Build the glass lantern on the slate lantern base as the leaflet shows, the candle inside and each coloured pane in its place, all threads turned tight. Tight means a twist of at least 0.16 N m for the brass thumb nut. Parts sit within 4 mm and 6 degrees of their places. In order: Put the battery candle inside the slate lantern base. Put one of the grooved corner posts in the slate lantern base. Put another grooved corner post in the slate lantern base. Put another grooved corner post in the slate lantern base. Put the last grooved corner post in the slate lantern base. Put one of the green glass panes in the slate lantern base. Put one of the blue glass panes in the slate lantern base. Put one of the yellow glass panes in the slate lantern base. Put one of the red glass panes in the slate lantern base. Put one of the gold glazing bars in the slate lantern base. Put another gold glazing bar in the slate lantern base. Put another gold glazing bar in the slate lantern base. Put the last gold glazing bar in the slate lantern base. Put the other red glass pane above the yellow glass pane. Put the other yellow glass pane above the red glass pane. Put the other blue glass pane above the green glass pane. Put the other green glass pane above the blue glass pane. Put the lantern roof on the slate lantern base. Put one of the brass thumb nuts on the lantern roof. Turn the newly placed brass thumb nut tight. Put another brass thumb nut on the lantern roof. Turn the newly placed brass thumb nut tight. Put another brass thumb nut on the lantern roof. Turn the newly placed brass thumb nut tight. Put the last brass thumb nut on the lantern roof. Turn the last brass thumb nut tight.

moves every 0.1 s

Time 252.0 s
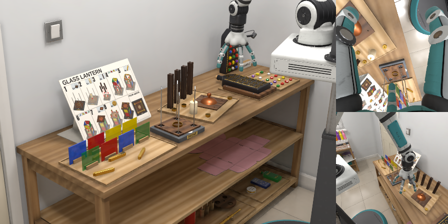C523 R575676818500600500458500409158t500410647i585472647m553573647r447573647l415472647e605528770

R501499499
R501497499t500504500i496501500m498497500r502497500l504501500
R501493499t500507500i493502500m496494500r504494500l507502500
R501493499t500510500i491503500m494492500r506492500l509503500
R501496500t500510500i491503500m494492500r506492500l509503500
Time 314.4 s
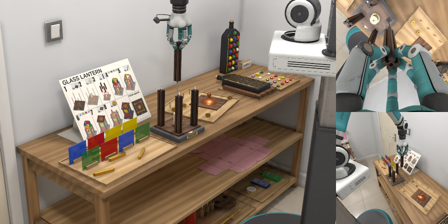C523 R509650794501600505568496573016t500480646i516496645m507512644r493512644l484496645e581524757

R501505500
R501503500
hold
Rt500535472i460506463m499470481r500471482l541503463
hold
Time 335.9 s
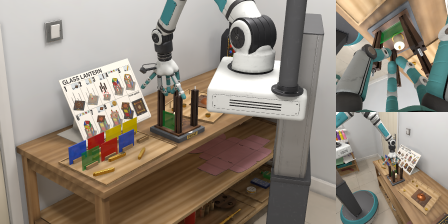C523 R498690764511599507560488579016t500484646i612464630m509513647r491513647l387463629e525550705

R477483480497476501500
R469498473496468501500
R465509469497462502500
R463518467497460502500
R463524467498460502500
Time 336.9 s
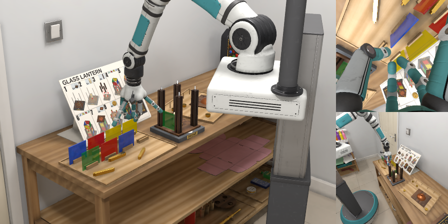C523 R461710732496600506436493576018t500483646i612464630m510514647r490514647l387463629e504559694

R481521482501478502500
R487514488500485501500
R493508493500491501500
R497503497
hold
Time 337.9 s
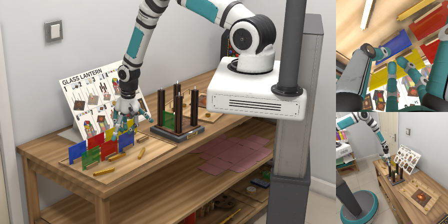C523 R456721728494600505422492562018t500483646i612464630m510514647r490514647l387463629e499568694

R501511499t500505500m497496500r503496500
R501508499m497496500r503495500
R501505499t500505500m496495499r503495499
Rt500505500m496495499r504495499
Rt500505500r504495500
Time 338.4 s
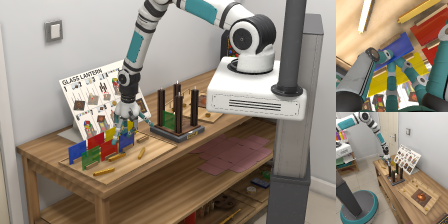C523 R456724727494600505422492562005t500490647i612464630m507508647r493508647l387463629e498572694

Rt500505500m496496501r504495502
Rt500502499m497497500r502498498
R501499500t500513491i498501502m492489492r509489490l503501503
Rt500525480i495502504m485481481r516480479l506502505
Rt500532473i494502505m481476474r519475474l506502505
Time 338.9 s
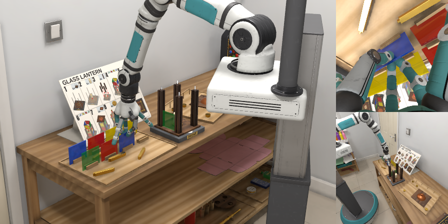C523 R456724727494600505422492562000t500493646i609465632m506507647r494507647l391465633e498572694

R501497500t500530474i494502505l506502505
R501490500i494502505m482476476l506502505
R500480500t500529475i494502505l506502505
R501468499i494502504l506502504
R502458500i494502504l506502504
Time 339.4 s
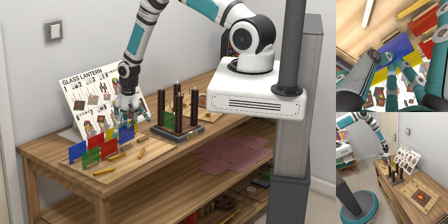C523 R456714727493600506422491562000t500493645i600468639m505507647r495506647l400468640e499565693

R505450503500497500500i494502504
R509447507500494500500i494502504l505502503
R514448512499491500500
R519451516499488499500
R524455521499484499500i499500500m482476477l503501502
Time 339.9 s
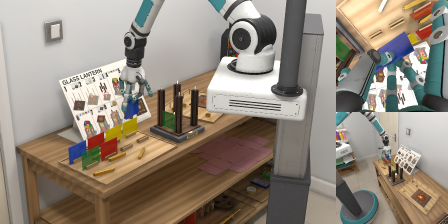C523 R463687734493600504413492549000t500493645i594470644m505507647r495506647l405470643e511545689

R529460526499481499500
R533466529499478500500
R535471531500476500500i498501501l501500500
R538476533500475500500
R539480534499474500500
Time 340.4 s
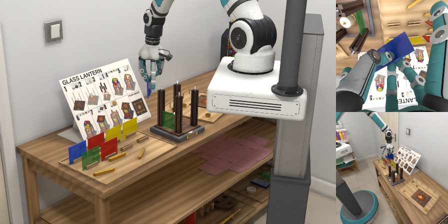C523 R481671750492600499401492508000t500493645i592470644m505507647r495506647l408470644e526536692

R540484535499473500500i498500501l502500501
R541487536500472501500
R542491536500472501500
R542493535500472501500
R541496535500472502500
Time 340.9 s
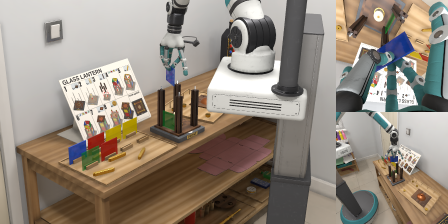C523 R502666770491599493410489457000t500493645i591470645m505507647r495506647l410470645e537538701

R540498534500473502500
R535500530500477502500
R528502524501481502500
R520503516501486501500
R512505509500492500500
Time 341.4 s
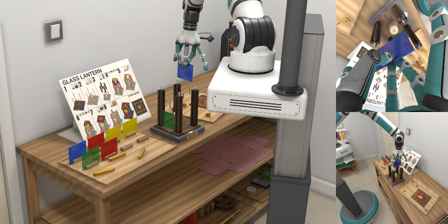C523 R517667784491599490432486428000t500493645i591470645m505507647r495506647l410470645e545545710

R506508503500496500500
R502510500501499500500
R500506499
hold
R501499498
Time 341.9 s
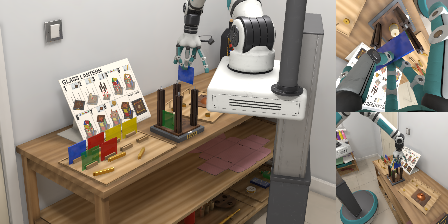C523 R518671785491599490433487427000t500493645i591470645m505507647r495506647l410470645e545548712

hold
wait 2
R500500499
R500502499501499499500
R500504499501499498500
R500505498501499498500
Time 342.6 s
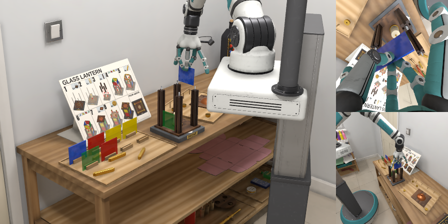C523 R518672785493599491433488426000t500493645i591470645m505507647r495506647l410470645e544548712

R500504498501499498500
R501504499
R501504499
R501505499
R501504499
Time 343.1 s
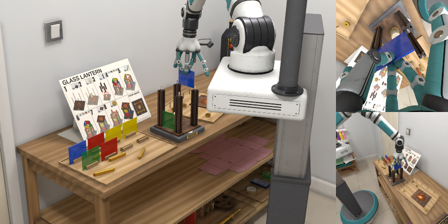C523 R518675785494599492434490426000t500493645i591470645m505507647r495506647l410470645e544550713

R501504499m482477478r519475475
R501504498
R501505498
hold
hold
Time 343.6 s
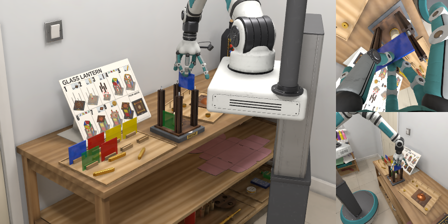C523 R518678785494599491434490426000t500493645i591470645m505507647r495507647l410470645e543551714

hold
R500499499
hold
R501506499
R501514499
R501524499
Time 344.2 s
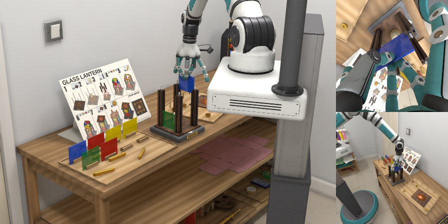C523 R518682785494599492434490426000t500493645i591470645m505507647r495507647l410470645e543553715

R500531499500500501500
R500534499
R501535499
R501535499
R501536498
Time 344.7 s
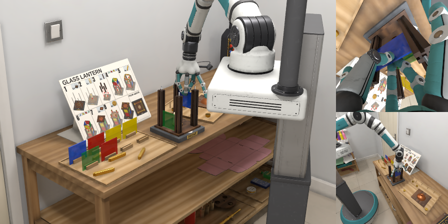C523 R518702785494599491434489426000t500493645i591470645m505507647r495507647l410470645e542566721

R500533499500501501500
R500530499
R501522499
R501515498t500525480m485480482r517478479
R501509498t500511493m493491494r508490493
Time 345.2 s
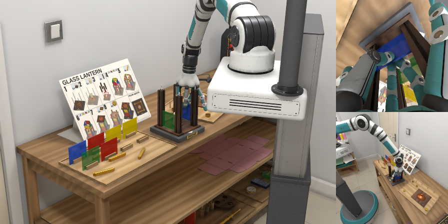C523 R518715785493599491433488426000t500493645i591470645m506507647r495507647l410470645e541577725

R500507499t500499500m499500500r499500500
R500504500m500501500
Rt500500499r500500499
Rt500500499m500500499r500500499
Rt500499499m501501499r500501499
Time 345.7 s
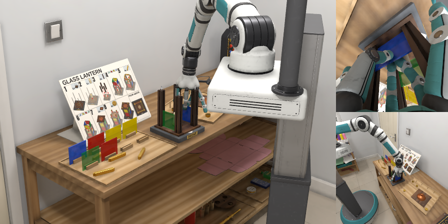C523 R518717785493599491433488426006t500490646i591470645m507509647r493509648l410470645e541579725

Rt500496499i505498497m502503499r498504499l495498497
Rt500494500i513496492l487496492
Rt500495501i516495489l484495489
Rt500498501i513496491l485496489
R501499498t500500501i511497492l489497491
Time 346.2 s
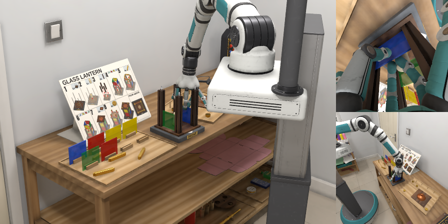C523 R518717785493599491433488426014t500485646i606465635m509511647r491512647l393465634e541579725

R501492498i507498494
R501483499l496499497
R500470500i502499498
R500459499l498499499
R499453498i501500499
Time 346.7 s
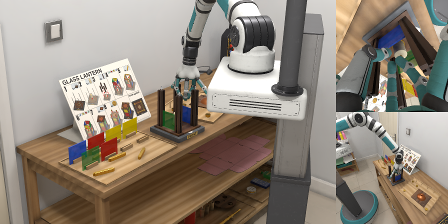C523 R518703785493599491433489426014t500485646i612463629m509512647r491512647l387463629e541569722

R497451497500502500500t500499500m501502500r500501500
R488456492500507499500t500498500r499501500
R477463486500513499500
R466473479500519498500
R458481474500523498500
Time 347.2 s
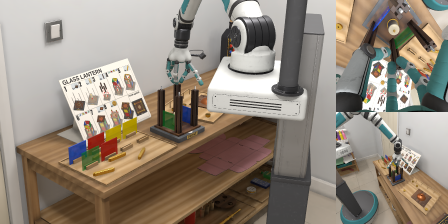C523 R509684780493600493421491440017t500483646i612464629m510513647r490513647l388464630e538553713

R453490472500526499500
R453496471500527499500
R453502471500527499500
R453505471500527500500
R454508472501526500500
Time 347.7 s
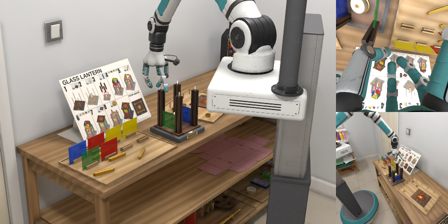C523 R480684763493600498401493490018t500483646i612464629m510513647r490513647l388464630e525549704

R455511472501526500500
R455515472500526500500
R455518473500525501500
R457522474501524501500
R459525475501524501500
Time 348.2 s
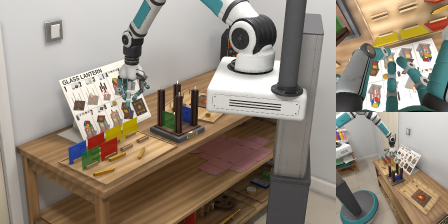C523 R456694748494600503407493536018t500483646i612464629m510513647r490513647l388464630e510555698

R462530477501522501500
R466533479501520502500
R475534483500515502500
R484533489500510501500
R492526495500506501500
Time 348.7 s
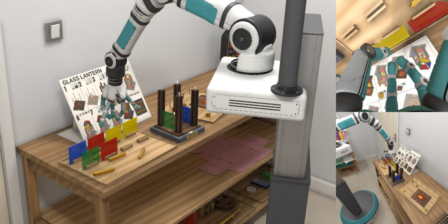C523 R442712739494600505421492561018t500483646i612464629m510513647r490513647l388464630e498571695

R497517497
R500508499
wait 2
R501499499
hold
R500503500
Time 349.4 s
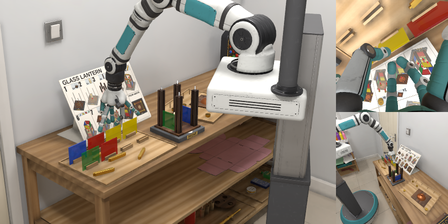C523 R441716739493600505422491562018t500483646i612464629m510513647r490513647l388464630e497575695

R500508500
R501513500
R501514500t500501500m499499500r501499500
R501512500t500504500m497496500r503497500
R501509499t500505500r503496500
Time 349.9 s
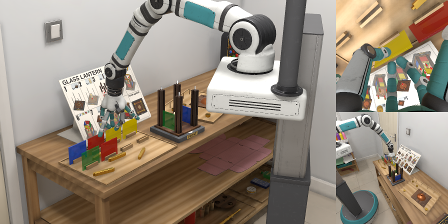C523 R441722739493600505422491562015t500484647i612464629m509513647r491513647l388464630e496581696

Rt500505500m497496500r503496500
R501501499t500505500m497495500r503496500
Rt500505500m497495500r504495500
Rt500505500m495494501r504495500
Rt500501499m497497500r505494501
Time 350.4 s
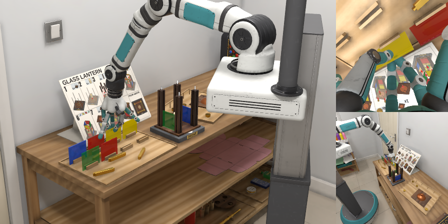C523 R441724739493600505422491562004t500491647i612464629m507508649r493508649l388464630e496582696

Rt500511493i498500502m492490492r508491493l500501500
Rt500523483i496501503m485481482r514482482l503501502
Rt500532472i494502505m480475472r519475471l505502505
R501498500t500531474i494502505m481475474r519476474l506502505
R501490500i494502505r519475475l505501504
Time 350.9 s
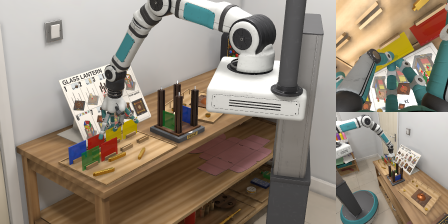C523 R441724739493600505422491562000t500493645i607465634m505507647r494506647l394466636e496582696

R501481499t500529476i494502505m481474475l505501503
R501475499i494502504l504501503
R502475499500501500500i494502504l503501502
R509480497500506499500i494502504l504502503
R517486494499513499500i493502504l502501501
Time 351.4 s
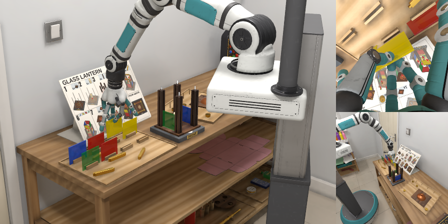C523 R443713739493600506424491564000t500493645i598468640m505507647r494506647l401468640e498572695

R527487492497521500500i493502504l502501501
R536483490497528500500i493502504r519475476
R543480491497535500500i495502503l503501502
R546478492496540499500
R545477496496542499500
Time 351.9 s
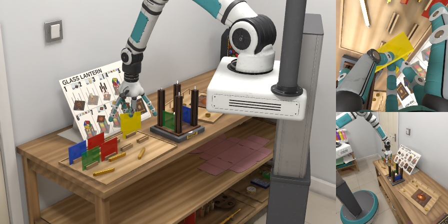C523 R462704735496600503470496595000t500493645i590471645m505507647r494507647l404469642e506557695

R543477499497542498500
R540477503497542498500
R536478507497542498500
R533478511498542497500
R531478515498542497500
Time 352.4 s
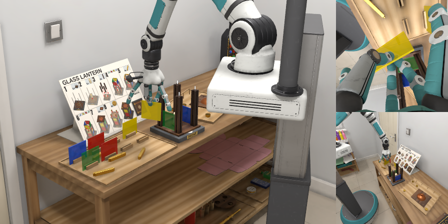C523 R483692737500600500547500588000t500493645i589471645m505507647r494507647l405469643e518544695

R528477519498542497500
R525478522499542496500
R522478527499542496500
R519478531500542496500
R516477535500542496500
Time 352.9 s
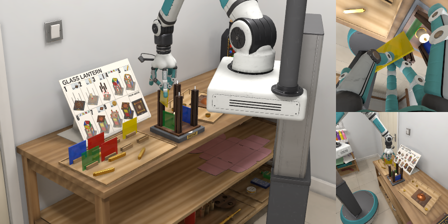C523 R495681751504600496596497528000t500494645i589471645m505507647r494507647l405469643e528540698

R513478538500542495500t500530475m481473474r519476476
R510479542501542495500
R507479545502541495500
R504481544502537495500
R502484539501531496500
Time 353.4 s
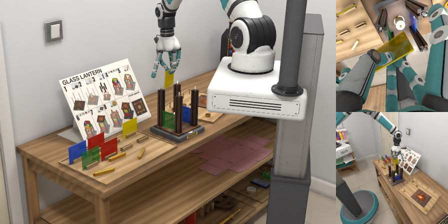C523 R500670774508599492588489454000t500494645i589471645m505507647r494507647l405469643e531547706

R501489529501523497500
R501494519501516497500
R501502509501508498500
R500509503
R500508499
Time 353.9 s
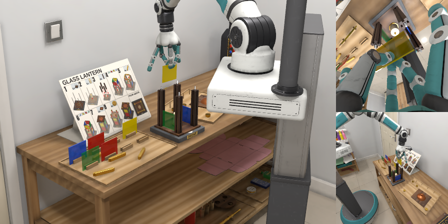C523 R500669784510599491573486433000t500494645i589471645m505507647r494507647l405469643e531554711

R500503499t499529475m481473473r519476477
hold
hold
hold
R501500499501500500500
R501503499
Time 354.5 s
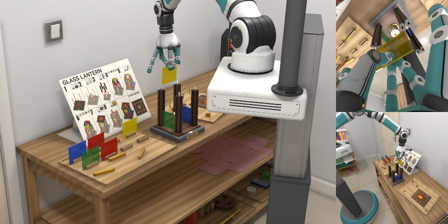C523 R499671784510599491573487433000t500494645i589471645m505507647r494507647l405469643e531555711

R501504498502500499500
R501504498
R501504499501500499500
R501505499
R500504499
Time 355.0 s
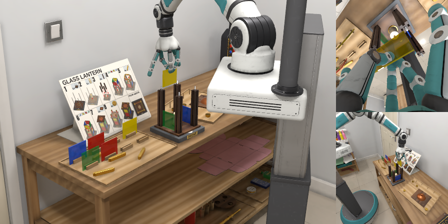C523 R500674784512599493573487432000t500494645i589471645m505507647r494507647l405469643e530556712

R500504499t499530475r518477478
R501504499
R501504499
R501504499
R501504498
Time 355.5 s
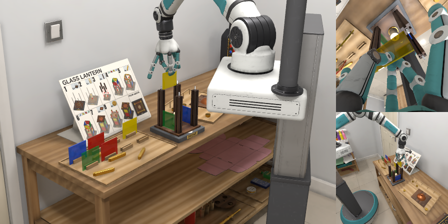C523 R500677785512599493573487432000t500494645i589471645m505507647r494507648l405469643e529558713

R501502498
hold
hold
R500507499
R500517499
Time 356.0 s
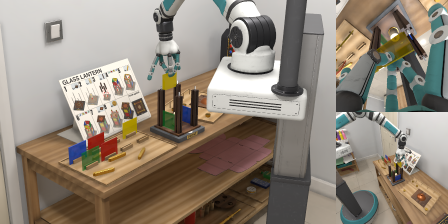C523 R500678784512599493573487432000t500494645i589471645m505507647r494507648l405469643e529559713

R501526499
R501531499
R501535499t499529475m480472472
R500536499
R500535499
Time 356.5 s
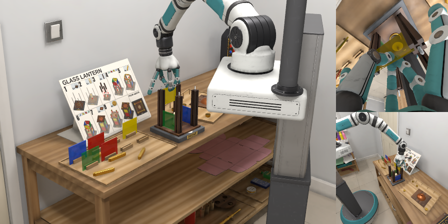C523 R500697785512599493572486432000t500494645i589471645m505507647r494507647l405469643e527571717

R501535498t499530475r518478479
R501533498t499530475
R501529499t499530475
R500520499t499529475
R501513499t499523482m484478480r514483485
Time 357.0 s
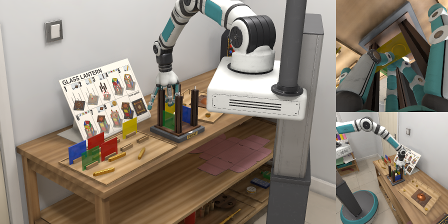C523 R500714784512599493573486433000t500494645i589471645m505507647r494507648l405469643e526584720

R501509499t500509495m494492495r505494496
R501507499t500499500m501500500r500501500
R500503499
Rm500500499r500500499
Rt500500499m500500499r500500499
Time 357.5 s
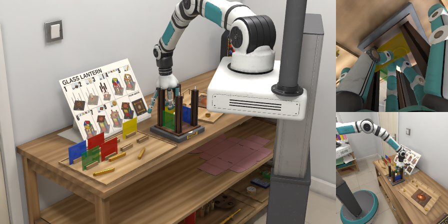C523 R500717785511599493573487433005t500491646i589471645m507509648r493509648l405469643e526586721

Rt500498499m501502499r499501499
Rt500494500i508497496m503504499r498504499l494498496
Rt500493500i513496492m502503499r498503499l490497493
Rt500495501i517494489r499502499l487496490
Rt500499501i515495489l488496490
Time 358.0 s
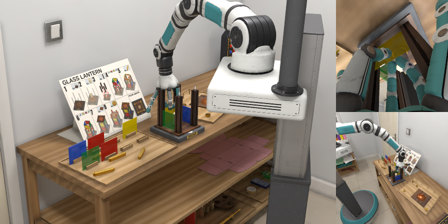C523 R500717785511599493573487433014t500485645i598468641m509512647r491512647l399467639e526586721

Ri511496491l491497493
R501498499l494498495
R501490499i503499497
R500480499i502499498
R500466499
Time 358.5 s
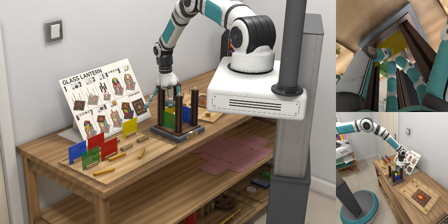C523 R499713785511599493573487432014t500485646i612464630m509512647r491512646l387464629e526583720

R500455498i501500499
R499447497500498500500
R497446494499494501500t500498500m501502500r499502500
R490453486499485502500
R484463477498474503500m501501500
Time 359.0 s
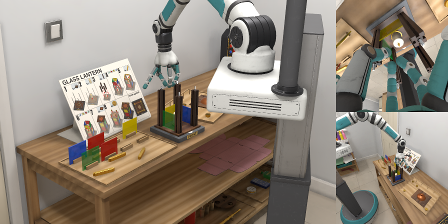C523 R497688782510599494580488441017t500484646i613463629m510513647r490513646l387464629e527562714

R478476471498466503500
R475487468498462504500
R475496466497460504500
R475501466498460504500
R475505466499460504500
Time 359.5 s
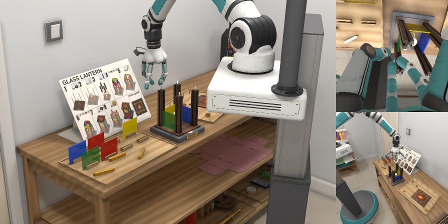C523 R484682765507600497599493508018t500483646i613464629m510514647r490514646l387464629e522551704

R474507466499460503500
R475509466499460503500
R475511466499460503500
R475513466500459503500
R474515466500459503500
